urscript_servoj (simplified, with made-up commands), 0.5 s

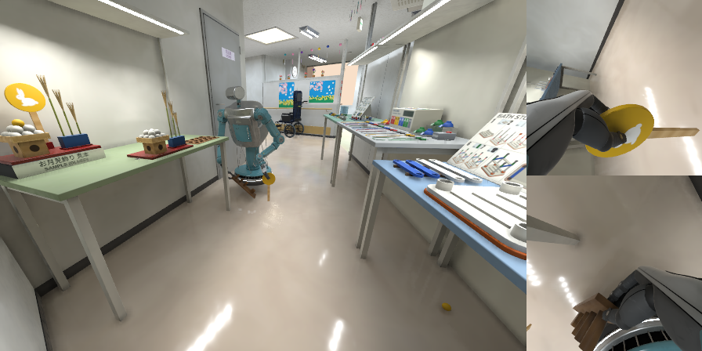R joints 26 15 -43 72 40 -57 97, 353 -39 272, -27 84 -47, 11 -46 -88, 7, tips 14 32 124, 20 54 125, 5 55 125. L joints -2 27 -24 101 -38 -73 68, 339 381 337, -22 43 -88, -87 -49 -2, 4, tips 15 -34 125, 21 -53 126, 5 -54 125. Torso joints 20. Base. Camera 1866 1159 1036, -82 -45 -37, -47 88 -1
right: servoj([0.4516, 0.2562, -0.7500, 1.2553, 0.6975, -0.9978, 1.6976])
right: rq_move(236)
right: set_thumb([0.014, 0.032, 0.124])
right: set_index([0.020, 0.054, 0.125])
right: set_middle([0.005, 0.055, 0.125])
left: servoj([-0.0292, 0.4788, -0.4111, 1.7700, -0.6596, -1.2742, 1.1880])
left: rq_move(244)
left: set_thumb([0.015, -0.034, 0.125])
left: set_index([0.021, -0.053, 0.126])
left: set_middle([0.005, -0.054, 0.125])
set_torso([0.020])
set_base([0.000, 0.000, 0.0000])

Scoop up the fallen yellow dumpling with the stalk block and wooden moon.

right: servoj([0.4576, 0.2781, -0.7617, 1.2999, 0.6677, -1.0198, 1.6957])
right: rq_move(255)
right: set_thumb([0.019, 0.065, 0.109])
right: set_index([0.020, 0.035, 0.116])
right: set_middle([0.004, 0.046, 0.121])
left: servoj([-0.0292, 0.4783, -0.4110, 1.7702, -0.6594, -1.2750, 1.1874])
left: rq_move(255)
left: set_thumb([0.016, -0.050, 0.120])
left: set_index([0.020, -0.041, 0.121])
left: set_middle([0.004, -0.050, 0.124])
set_base([0.000, 0.000, 0.0002])
